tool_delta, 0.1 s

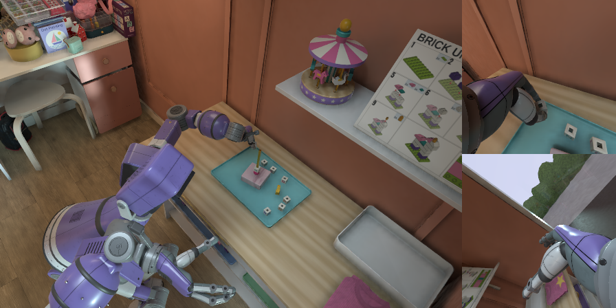R 11 693 304, 94 6 34, 33 10 -94, 96, tips 15 -12 123, 21 106 124, 4 106 125, -13 107 122. L 155 1077 1056, 42 91 0, -1 1 -100, 9, tips 15 -29 124, 15 -62 125, 7 -44 66, -10 -41 58. Base. Camera 1922, 3 74 68, 100 -5 0

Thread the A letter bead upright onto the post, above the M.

R500500500 L507528459492499515491t502479493i503518493m500500498r500500500
